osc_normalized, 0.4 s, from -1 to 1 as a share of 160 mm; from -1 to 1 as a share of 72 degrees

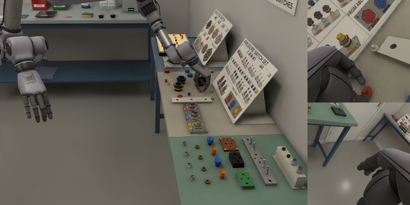R 350 -300 214, 0 0 -100, 100 0 0, 96, tips 15 -12 123, 26 105 124, 5 106 125, -16 106 122, -40 102 103. L 242 552 21, 0 0 -100, -80 -59 0, 7, tips 15 -31 124, 22 -63 125, 5 -43 74, -11 -40 66, -27 -38 59. Base. Camera 1361 -521 781, -72 49 -49, 56 83 1

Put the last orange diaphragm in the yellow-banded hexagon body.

[0.000, 0.000, 0.000, 0.000, 0.000, 0.000, -1.00, 0.000, 0.000, 0.000, 0.000, 0.000, 0.000, 0.000, 0.000, 0.000, 0.000, 0.000, 0.000, 0.000, 0.000, 0.000, 0.000, 0.000, -0.016, 0.000, 0.000, 0.000, 1.00, 0.001, -0.028, 0.000, -0.003, 0.028, 0.000, 0.000, 0.000, 0.000, 0.000, 0.000, 0.000, 0.000, 0.000, 0.000, 0.000, 0.000, 0.000]
